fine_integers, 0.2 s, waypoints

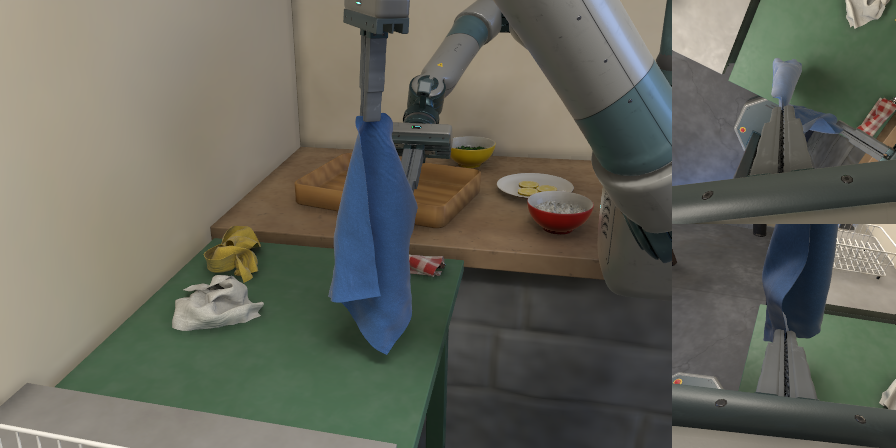R 459 -50 253, 1 86 -51, 100 0 1, 2. L 476 114 450, 6 3 -100, 57 -82 1, 2. Base. Camera 241 1066 694, 27 -88 -39, -96 -28 -4
45936,-5009,25301,-15931,-15926,-9142,180,47617,11449,44975,-29876,-9437,-1033,229,0,0,0

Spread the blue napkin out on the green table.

45801,-7116,26621,-16612,-16661,-8352,0,47273,11790,43854,-29439,-11796,381,0,13,-17,-2
